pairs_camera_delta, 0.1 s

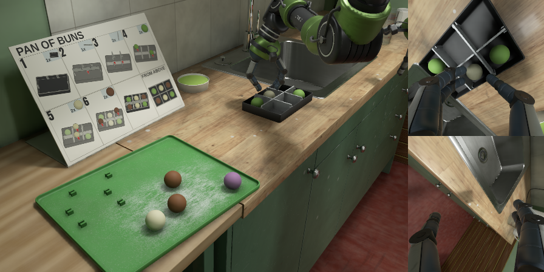R 609 -274 1289, -16 36 92, -21 -92 32, 126, tips 0 -75 146, 12 74 147, -12 74 147. L 194 -156 1218, 15 85 51, -98 18 0, 36, tips 0 28 145, 12 -25 147, -12 -26 147. Base. Camera 540, -1 -87 -50

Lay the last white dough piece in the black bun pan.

R: position x=+0 y=+0 z=-1 rotation rx=+0.0 ry=+0.0 rz=+0.0 index index_x=+0 index_y=+0 index_z=+0 middle middle_x=+0 middle_y=+0 middle_z=+0 | L: position x=-24 y=+2 z=-52 rotation rx=-0.1 ry=-1.9 rz=-1.1 grip=-3 thumb thumb_x=+0 thumb_y=-2 thumb_z=+0 index index_x=+0 index_y=+1 index_z=+0 middle middle_x=+0 middle_y=+1 middle_z=+0 | base forward=+0 left=+0 turn_left=+0.0
